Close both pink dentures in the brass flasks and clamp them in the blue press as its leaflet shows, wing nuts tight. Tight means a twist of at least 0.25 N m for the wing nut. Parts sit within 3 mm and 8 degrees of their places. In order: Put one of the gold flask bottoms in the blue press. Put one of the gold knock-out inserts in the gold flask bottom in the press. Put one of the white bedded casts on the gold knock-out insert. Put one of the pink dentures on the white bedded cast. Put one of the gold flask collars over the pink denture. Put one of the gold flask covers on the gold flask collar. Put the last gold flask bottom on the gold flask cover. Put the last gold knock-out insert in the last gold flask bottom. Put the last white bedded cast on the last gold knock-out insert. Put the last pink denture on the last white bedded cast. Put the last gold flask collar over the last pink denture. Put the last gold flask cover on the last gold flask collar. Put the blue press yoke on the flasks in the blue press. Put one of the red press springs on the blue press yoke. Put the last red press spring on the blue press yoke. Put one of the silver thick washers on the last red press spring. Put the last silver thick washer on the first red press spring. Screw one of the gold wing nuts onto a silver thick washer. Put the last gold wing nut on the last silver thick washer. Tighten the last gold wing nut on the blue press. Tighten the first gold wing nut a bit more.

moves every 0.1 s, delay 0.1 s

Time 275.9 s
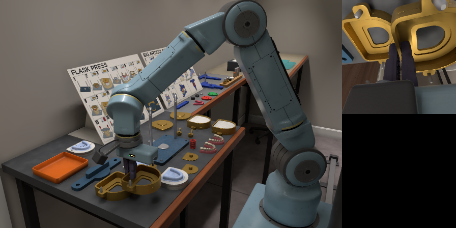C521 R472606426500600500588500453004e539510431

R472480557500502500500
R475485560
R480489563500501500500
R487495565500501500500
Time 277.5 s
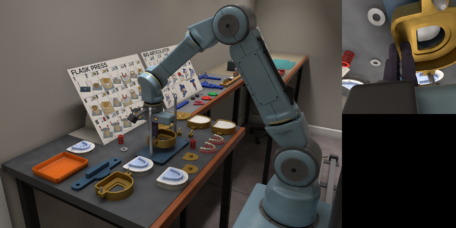C521 R486611492499600500586501449004e542512458

R500500500
hold
hold
R500499499
R501500499
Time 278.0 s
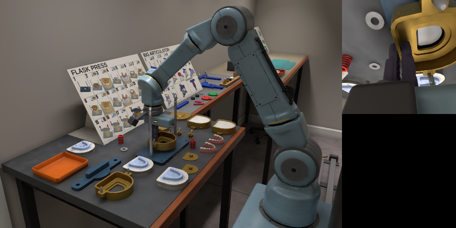C521 R486612492499600500586500449004e541513458

R501502498499500499500
R500503499
R500503499
R500503500500500499500
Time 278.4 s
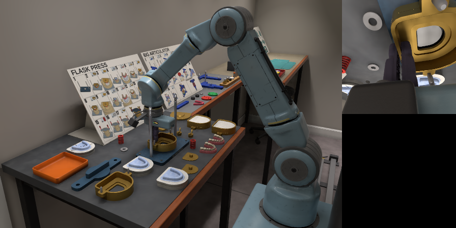C521 R486614491500600499586500449004e541513459

R501503500
R500503500
R501503500
R500498500
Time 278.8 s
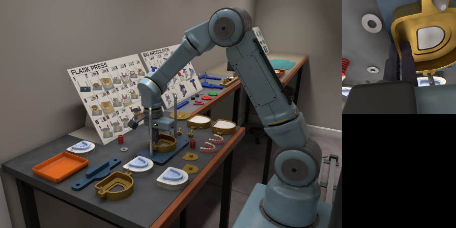C521 R486615491500600499586500449004e540514459

hold
hold
hold
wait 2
R501500500500500500510
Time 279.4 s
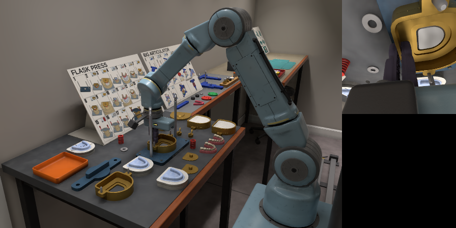C521 R486615491500600499586500449004e540514459

R501500500500500500508
hold
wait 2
R499500500
R499499500
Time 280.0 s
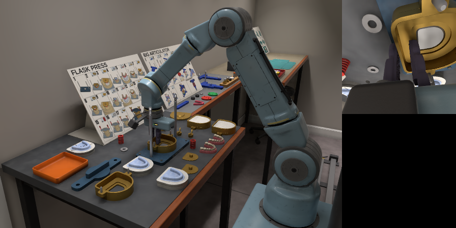C521 R486615492500600499586500449014e540514459

R499492501
R499483500500500500506
R501469499
R504458497
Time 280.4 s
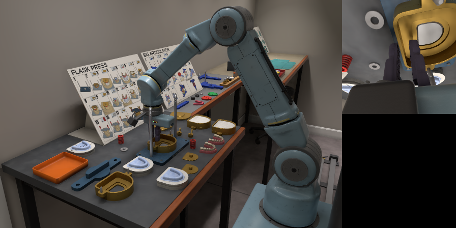C521 R485611492500600499586500449014e541513458

R513449493500502500500
R523449487500504500500
R534460480500505500500
R542477475500505499500
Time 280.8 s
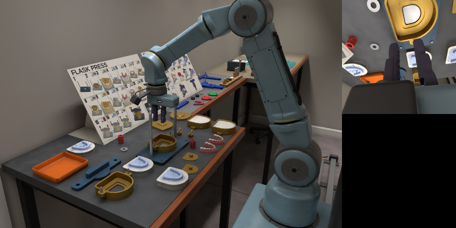C521 R491591488500600499584500446020e554505450

R544497475500506499500
R542514477500506500500
R534534483500505500500
R525549488500505500500
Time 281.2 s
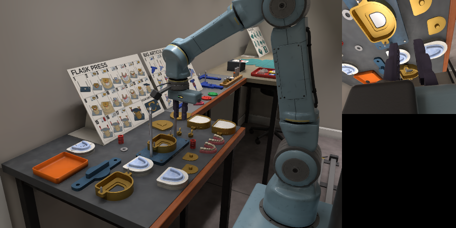C521 R509588478500600500580500439020e570500441

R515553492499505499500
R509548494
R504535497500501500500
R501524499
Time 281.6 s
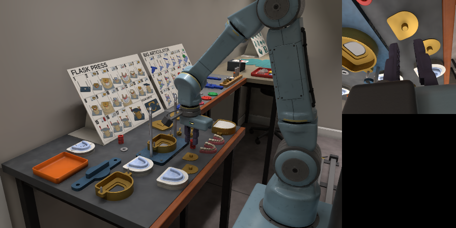C521 R517609474500600499576499435020e565501444

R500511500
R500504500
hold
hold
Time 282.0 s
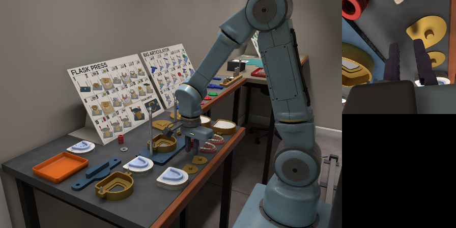C521 R517616474500600500575500434020e561502446

hold
R505497496500498500500
R510494491500495500500
R517491486500488500500
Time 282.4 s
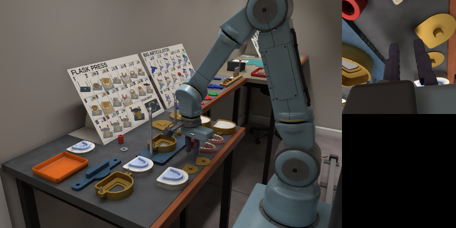C521 R518615473500600500576500435020e562502446

R519490483500483500500
R517494486500485500500
R511500491500490500500
R505508496500495500500
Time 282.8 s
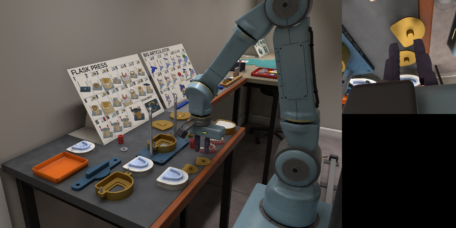C521 R525612467500600500587500452020e571499441

R502512498500498500500
R499508500
hold
R500500500
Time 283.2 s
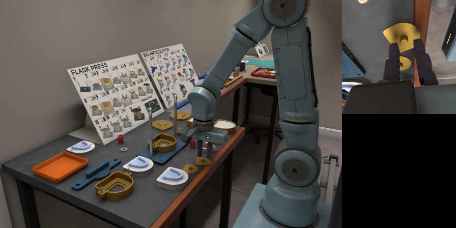C521 R526615466500600500590500456020e569500441

hold
R500501500
R500505500
R501509499
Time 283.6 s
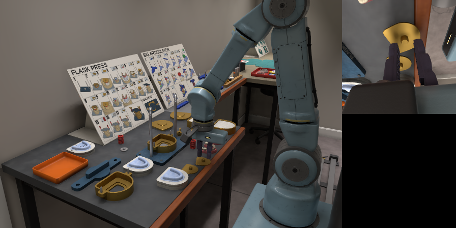C521 R526616466500600500590500456020e569500442

R501509499
R502507499500500500480
R501504500
hold
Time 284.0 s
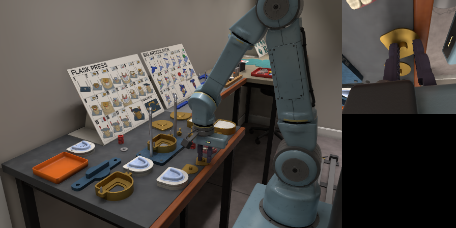C521 R527619465500600500590500456015e566501443

R500500500
R500499500
R500493500
R499484500
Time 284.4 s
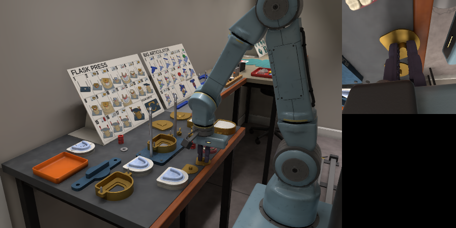C521 R527619465500600500590500456011e566501443

R497471502
R493460505
R485453510
R475452516500502500500
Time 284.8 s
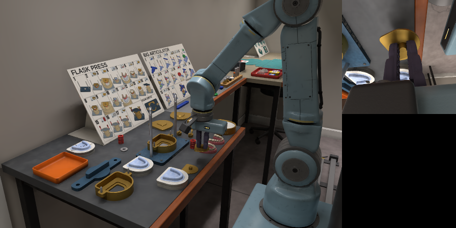C521 R525605467500600500590500456011e575499438

R464457524500507499500
R458466528500511500500
R455476530500512500500
R458484528500512500500
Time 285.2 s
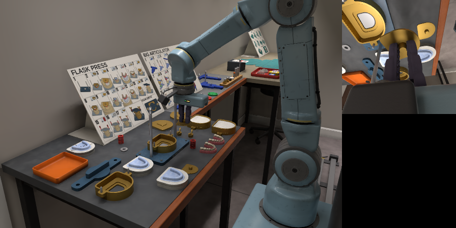C521 R509588477500600499584500446011e573499440

R465492523500509500500
R476499517500507501500
R487509509500506501500
R493520505500505500500
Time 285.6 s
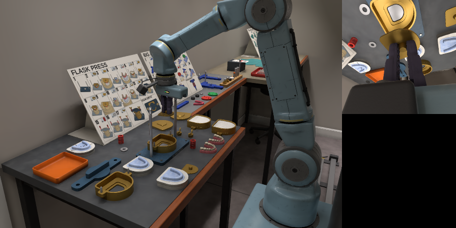C521 R496585486500600499576500435011e560503446

R496535502500506500500
R497546501500507500500
R498547500500505500500
R500540499
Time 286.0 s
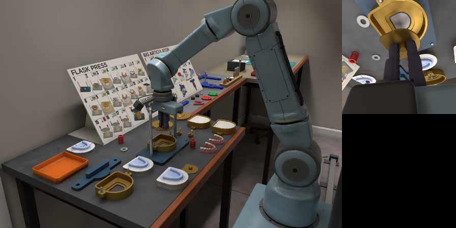C521 R494601487500600499570499429011e553506450

R501530500e488507510
R500520500e492505508
R500509500e496502504
Re499500501
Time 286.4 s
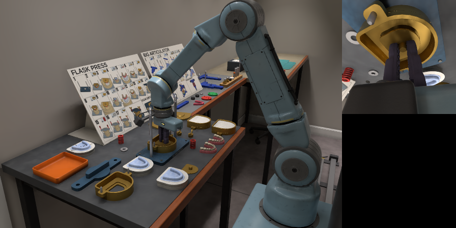C521 R494613487500600499570499428011e547509454

hold
hold
R500501500
R500503500501500500500
R500505500501499500500
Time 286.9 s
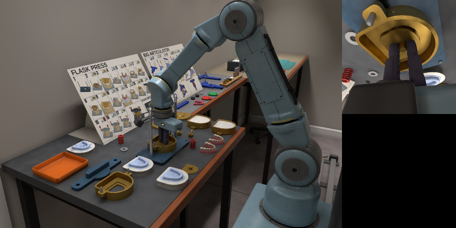C521 R494613487500600499570500428011e546509455

R501505499
R501505500
R500504500
R500503500
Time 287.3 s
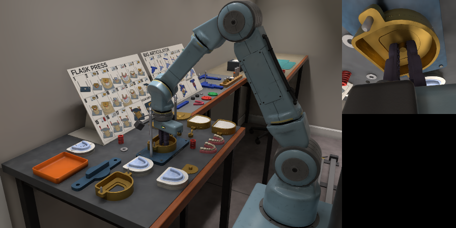C521 R494615487500600500570500429011e545510455

R500500500
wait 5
R500500500500500500510
R500500500500500500508
hold
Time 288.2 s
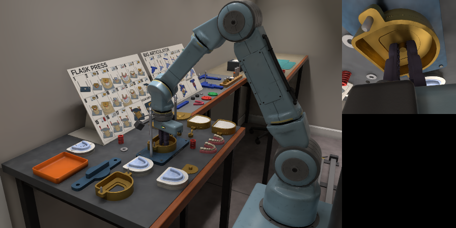C521 R494615487500600500570500429012e545510455

R500500500
R500500501
R499499501
R498495501
R499489501
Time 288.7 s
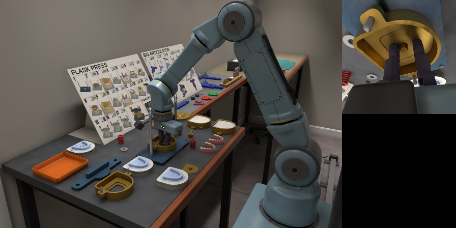C521 R494615487500600500570500429019e545510455

R494481502500498500540
R484474504500494500540
R471472505500485500540
R460474504500474500532
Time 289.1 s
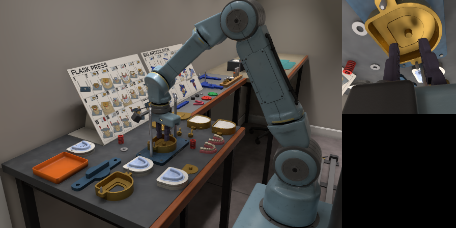C521 R491607488500600500573500432032e547509454

R453479498500466500500
R451485489500463500500
R454491478500461500500
R459496467500460500500
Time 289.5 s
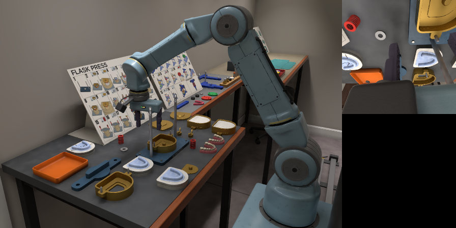C521 R472598487500600500596500472064e539513457

R467501459500461501500
R475505453500461501500
R486509453500462500500
R499512453500464500500
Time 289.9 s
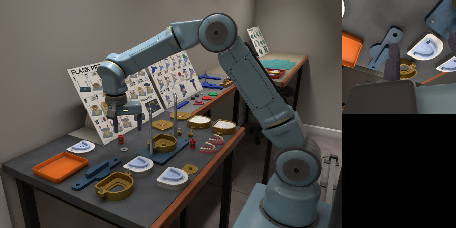C521 R457597471500600500595500531064e531518455

R514514459500466500500
R528516466500468500500
R534517476500475500500e519488499
R532517485500485500500
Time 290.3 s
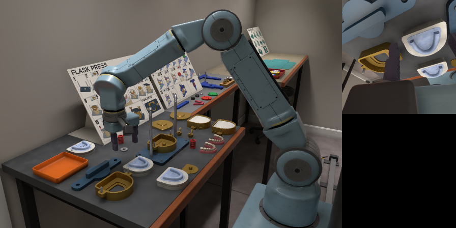C521 R462604453500600500567500574064e533515451

R523515493500493500500
R512513497
R504510499
hold
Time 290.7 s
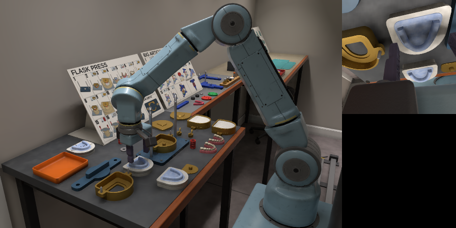C521 R472610449500600500555500584064e538513451

hold
hold
R500504500
R500508500
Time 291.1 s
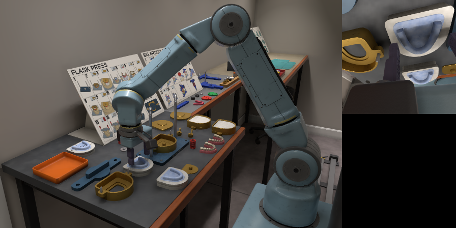C521 R472612448500600500555500583064e537513451

R500508501
R501506502500500500460
R501503501500500500460
R500501500500500500460
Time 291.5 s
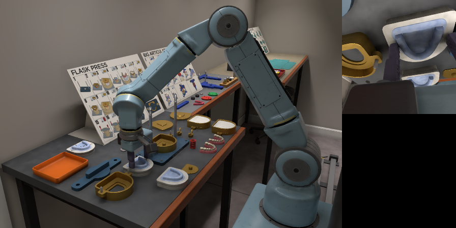C521 R473615449501600500555499583058e536514452

R500500500500500500460
R500500500500500500490
R500500500500500500490
R500499500500500500490
R499494500
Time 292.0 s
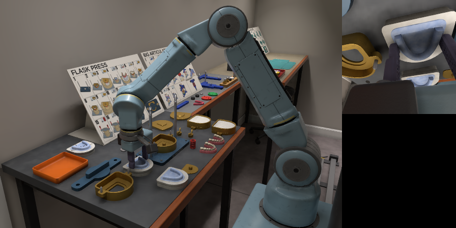C521 R473615449501600500555499583053e536514452

R497486500
R488477501
R480470505
R477465513500499500500
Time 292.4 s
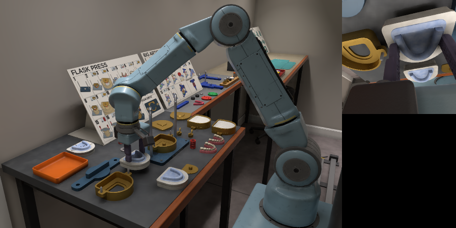C521 R469608449501600500555500583053e537513451

R479462524
R489463536500499500500
R501466545
R513472550500499500500
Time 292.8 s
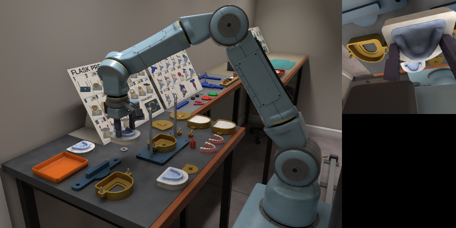C521 R462592461501600500554500584053e537513454

R522479549500499500500
R530490540500499500500
R535502528
R539518515501499500500
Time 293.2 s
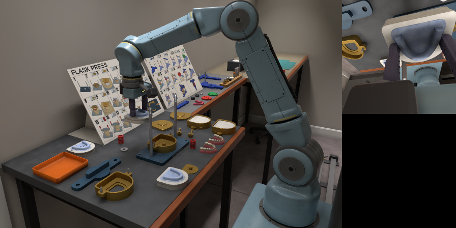C521 R473585480500600500553500585053e546510458

R541529505
R534533497500499500500
R524533495
R512527496
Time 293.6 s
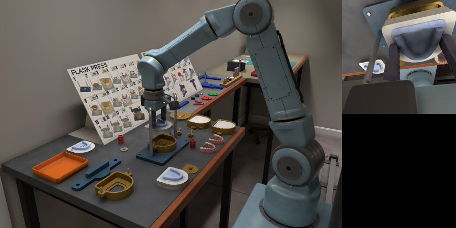C521 R488598482500600500552500586053e554507457

R505518498
R501509500
hold
hold
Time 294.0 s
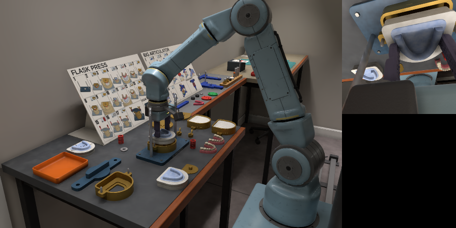C521 R491605481500600500552500586053e553507459

hold
R500500500
R500502500
R500504500
R500505500
R500505500
